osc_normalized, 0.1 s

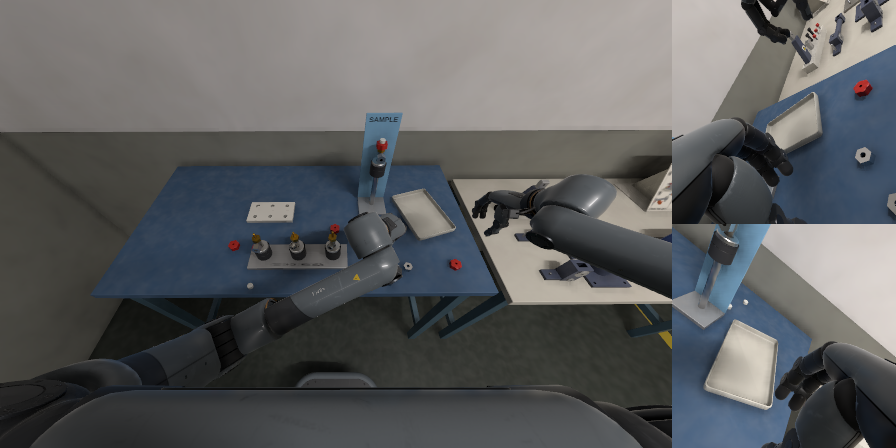R 501 -400 223, 0 1 -100, 100 0 0, 43, tips 16 17 123, 26 77 124, 6 76 124, -13 40 67. L 470 -136 171, 22 6 -97, -66 74 -11, 43, tips 17 -17 124, 26 -77 124, 6 -77 124, -13 -41 67. Base. Head 0 52. Camera 125 0 696, 62 0 -79, 0 -100 0

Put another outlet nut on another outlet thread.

[0.000, 0.000, 0.000, 0.000, 0.000, 0.000, 0.11, 0.000, 0.000, 0.000, 0.000, 0.000, 0.000, 0.000, 0.000, 0.000, 0.000, 0.000, 0.000, 0.003, -0.099, -0.110, -0.036, 0.063, 0.180, 0.10, 0.000, 0.000, 0.000, 0.000, 0.000, 0.000, 0.000, 0.000, 0.000, 0.000, 0.000, 0.000, 0.000, 0.000, 0.000, 0.000, 0.000]
